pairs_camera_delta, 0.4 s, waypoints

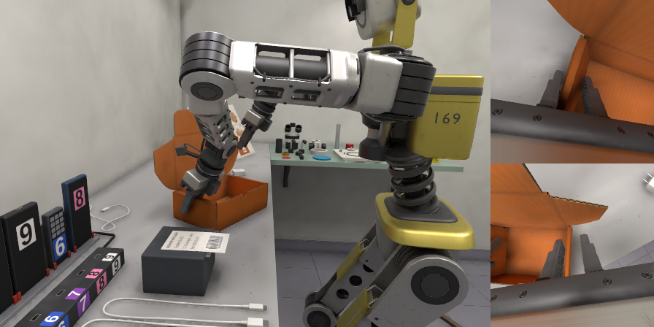R -9 -62 1007, -46 78 42, 37 -26 89, 25. L -150 115 847, -45 78 43, 50 -18 85, 30. Base. Camera 354, 2 -97 -23

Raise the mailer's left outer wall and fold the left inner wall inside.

R: position x=+0 y=+0 z=+0 | L: position x=-2 y=+4 z=+4 rotation rx=-0.6 ry=+2.8 rz=+1.1 grip=+3 | base forward=+0 left=+0 turn_left=+0.0
